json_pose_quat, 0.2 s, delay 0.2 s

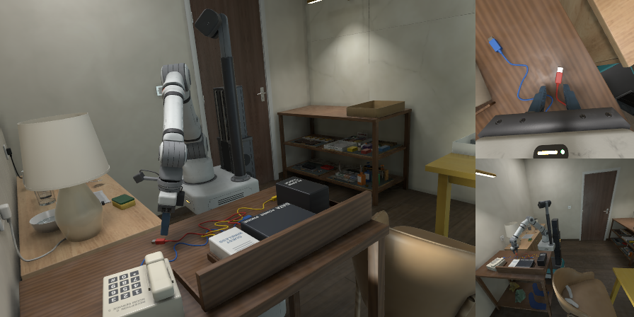R 379 484 55, 24 -11 -97, -39 -92 1, 34. Base. Camera 594 1357 479, -47 -84 -27, -85 51 -11
{"arm": {"position": [0.379, 0.484, 0.055], "rotation": [0.030, 0.971, -0.199, 0.128], "gripper": 0.034}, "base": [0.000, 0.000, 0.000]}

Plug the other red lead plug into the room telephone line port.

{"arm": {"position": [0.390, 0.472, 0.052], "rotation": [0.039, 0.955, -0.267, 0.126]}}
